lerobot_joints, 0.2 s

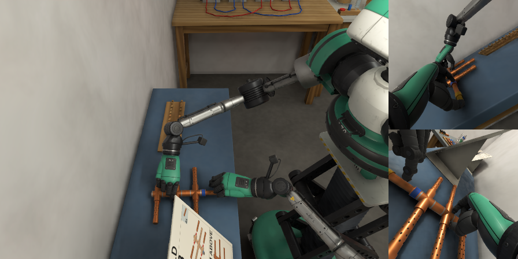R joints 53 23 -47 62 86 -61 -72, 595 -70 22, 18 15 -97, 12 98 17, 7, tips 11 31 124, 15 60 126, 6 44 67, -10 40 59, -21 40 54. L joints 20 29 -62 116 -28 -48 70, 436 -55 37, 45 -32 -83, -81 24 -53, 37, tips 18 -7 125, 15 -73 125, 6 -44 75, -10 -40 66, -21 -39 59. Torso joints 286. Base. Camera 570 479 837, -8 -72 -69, -99 15 -3
{"right_j1.pos": 53.0, "right_j2.pos": 23.2, "right_j3.pos": -46.5, "right_j4.pos": 61.9, "right_j5.pos": 86.2, "right_j6.pos": -61.1, "right_j7.pos": -72.3, "right_grip.pos": 7, "right_thumb_x.pos": 11.4, "right_thumb_y.pos": 30.6, "right_thumb_z.pos": 123.5, "right_index_x.pos": 15.5, "right_index_y.pos": 60.3, "right_index_z.pos": 125.5, "right_middle_x.pos": 6.4, "right_middle_y.pos": 44.1, "right_middle_z.pos": 66.9, "right_ring_x.pos": -9.5, "right_ring_y.pos": 40.4, "right_ring_z.pos": 58.9, "right_little_x.pos": -21.2, "right_little_y.pos": 40.3, "right_little_z.pos": 53.6, "left_j1.pos": 20.4, "left_j2.pos": 28.8, "left_j3.pos": -61.6, "left_j4.pos": 115.6, "left_j5.pos": -27.5, "left_j6.pos": -47.8, "left_j7.pos": 69.5, "left_grip.pos": 38, "left_thumb_x.pos": 17.6, "left_thumb_y.pos": -6.9, "left_thumb_z.pos": 124.8, "left_index_x.pos": 15.3, "left_index_y.pos": -73.4, "left_index_z.pos": 125.1, "left_middle_x.pos": 6.4, "left_middle_y.pos": -43.6, "left_middle_z.pos": 74.6, "left_ring_x.pos": -9.7, "left_ring_y.pos": -40.2, "left_ring_z.pos": 66.0, "left_little_x.pos": -21.3, "left_little_y.pos": -39.1, "left_little_z.pos": 59.4, "t1.pos": 285.6, "forward.pos": 0.0, "left.pos": 0.0, "turn_left.pos": 0.0}

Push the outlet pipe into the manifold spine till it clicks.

{"right_j1.pos": 52.6, "right_j2.pos": 23.5, "right_j3.pos": -46.6, "right_j4.pos": 62.7, "right_j5.pos": 86.3, "right_j6.pos": -61.3, "right_j7.pos": -72.2, "right_grip.pos": 0, "right_thumb_x.pos": 20.5, "right_thumb_y.pos": 69.3, "right_thumb_z.pos": 104.9, "right_index_x.pos": 23.9, "right_index_y.pos": 20.6, "right_index_z.pos": 102.4, "right_middle_x.pos": 6.4, "right_middle_y.pos": 44.1, "right_middle_z.pos": 64.2, "right_ring_x.pos": -9.6, "right_ring_y.pos": 40.9, "right_ring_z.pos": 57.6, "right_little_x.pos": -21.1, "right_little_y.pos": 40.6, "right_little_z.pos": 52.2, "left_j1.pos": 20.5, "left_j2.pos": 28.5, "left_j3.pos": -61.3, "left_j4.pos": 114.6, "left_j5.pos": -28.9, "left_j6.pos": -46.9, "left_j7.pos": 70.0, "left_grip.pos": 20, "left_thumb_x.pos": 12.6, "left_thumb_y.pos": -40.9, "left_thumb_z.pos": 119.8, "left_index_x.pos": 15.2, "left_index_y.pos": -73.0, "left_index_z.pos": 125.1, "left_middle_x.pos": 6.3, "left_middle_y.pos": -43.5, "left_middle_z.pos": 74.6, "left_ring_x.pos": -9.8, "left_ring_y.pos": -40.1, "left_ring_z.pos": 65.7, "left_little_x.pos": -21.1, "left_little_y.pos": -39.1, "left_little_z.pos": 59.4, "t1.pos": 285.6, "forward.pos": 0.0, "left.pos": 0.0, "turn_left.pos": 0.0}
